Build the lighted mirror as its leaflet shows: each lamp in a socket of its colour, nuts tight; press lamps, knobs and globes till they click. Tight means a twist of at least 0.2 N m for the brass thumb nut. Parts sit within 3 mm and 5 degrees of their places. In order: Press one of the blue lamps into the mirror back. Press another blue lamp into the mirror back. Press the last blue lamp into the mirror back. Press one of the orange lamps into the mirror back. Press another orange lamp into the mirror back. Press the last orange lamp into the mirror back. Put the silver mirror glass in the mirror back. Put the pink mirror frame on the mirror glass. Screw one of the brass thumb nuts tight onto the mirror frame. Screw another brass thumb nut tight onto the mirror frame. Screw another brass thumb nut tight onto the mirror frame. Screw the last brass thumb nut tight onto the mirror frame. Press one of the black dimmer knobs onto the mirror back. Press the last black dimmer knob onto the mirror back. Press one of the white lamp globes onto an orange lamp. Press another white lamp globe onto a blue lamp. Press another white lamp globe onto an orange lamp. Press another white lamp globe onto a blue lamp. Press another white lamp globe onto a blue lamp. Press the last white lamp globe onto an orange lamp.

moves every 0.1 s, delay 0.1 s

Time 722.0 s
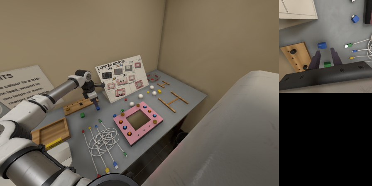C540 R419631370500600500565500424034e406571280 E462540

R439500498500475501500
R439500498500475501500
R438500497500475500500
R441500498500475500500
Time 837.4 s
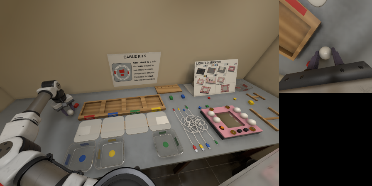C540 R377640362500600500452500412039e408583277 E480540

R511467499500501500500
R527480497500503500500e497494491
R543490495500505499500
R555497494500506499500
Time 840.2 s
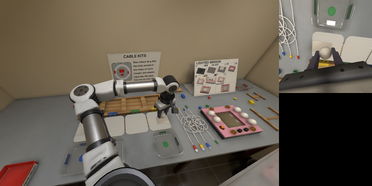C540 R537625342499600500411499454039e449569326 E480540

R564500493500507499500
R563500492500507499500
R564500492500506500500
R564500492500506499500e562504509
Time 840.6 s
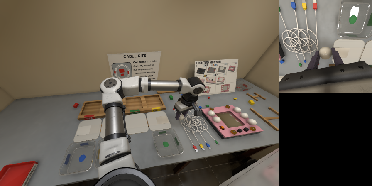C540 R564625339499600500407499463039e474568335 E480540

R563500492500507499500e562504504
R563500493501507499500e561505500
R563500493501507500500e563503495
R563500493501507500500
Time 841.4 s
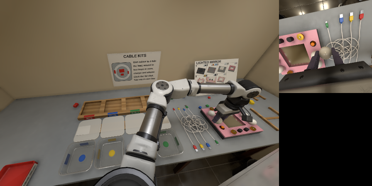C540 R616625332499600500402499481039e526571332 E480540

R521514499
R507515502
R502512501
hold
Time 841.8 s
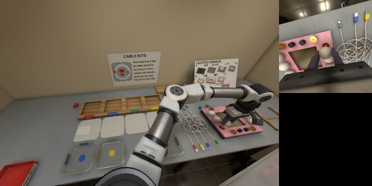C540 R627630331500600500401500485039e536573327 E480540

R500502500
hold
hold
R498505499
R497510498
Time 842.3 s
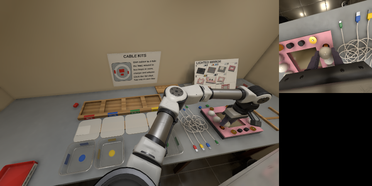C540 R627631331500600500401500485039e536574328 E480540

R498512499
R499511500
R500511500
R500511500
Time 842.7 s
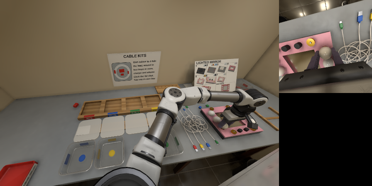C540 R626636331500600500401500485039e535576328 E480540

R500509500
R500507501
R499503501500500501500
R499501501
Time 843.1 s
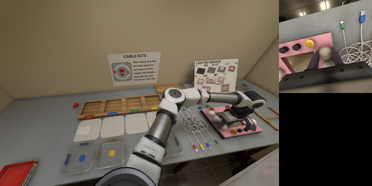C540 R626638331500600500401501485039e536578328 E480540

R499500501
hold
hold
R499500501500500501514
R499500501500500501511
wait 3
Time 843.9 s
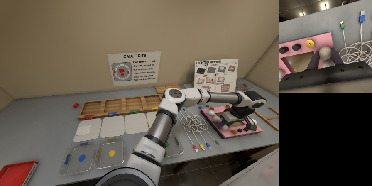C540 R626638331500600500401500485043e536578328 E480540

hold
R500496500
R500491500
R501480500
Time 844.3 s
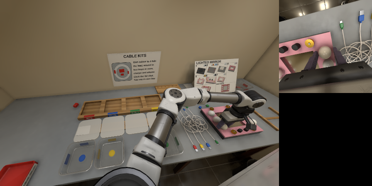C540 R626637331499600500401499485050e536577328 E480540

R502467501
R508457505500500500520
R516452510
R522453514
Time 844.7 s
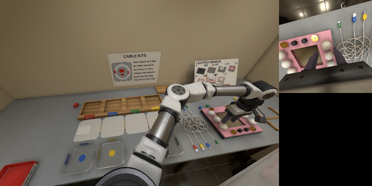C540 R628623332500600500401500485050e537571326 E480540

R523459515
R519468513
R513479510
R507489506
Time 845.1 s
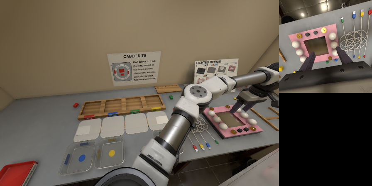C540 R636607338499600500401499485070e549564317 E480540

hold
hold
hold
hold
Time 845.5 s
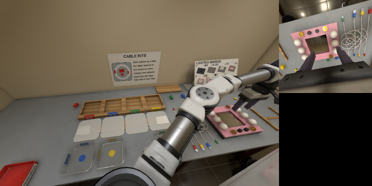C540 R638606339499600500401499485070e553563313 E480540

hold
hold
hold
hold
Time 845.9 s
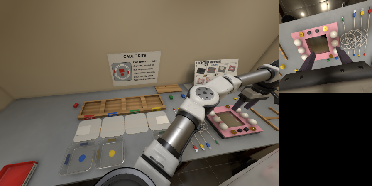C540 R638606339499600500401499485070e553563313 E480540

hold
hold
hold
hold
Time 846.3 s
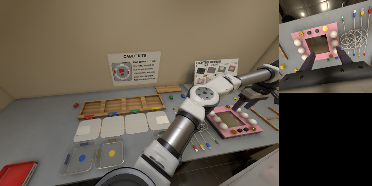C540 R638606339499600500401499485070e553563313 E480540

done
